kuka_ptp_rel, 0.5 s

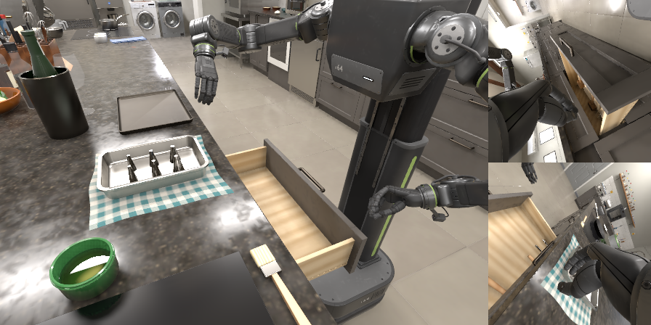R joints 58 56 -51 109 93 -69 -53, 504 -180 1024, 30 0 -95, 0 100 0, 23, tips 13 21 105, 18 57 106, 4 56 105, -10 57 102, -23 59 92. L joints 14 73 -118 120 -101 -69 54, 176 238 796, 91 11 -40, -12 99 0, 0, tips 12 -37 104, 18 -44 106, 4 -45 105, -10 -42 102, -23 -44 92. Torso joints 749. Camera 692 565 1319, -32 -76 -57, -92 39 -1

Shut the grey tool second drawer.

R: PTP_REL {A1 -0.01, A2 -0.10, A3 -0.04, A4 -0.17, A5 -0.03, A6 -0.01, A7 -0.08}
R: GRIP(23.0)
L: PTP_REL {A1 -14.51, A2 -12.38, A3 18.63, A4 -18.58, A5 -3.51, A6 4.53, A7 6.10}
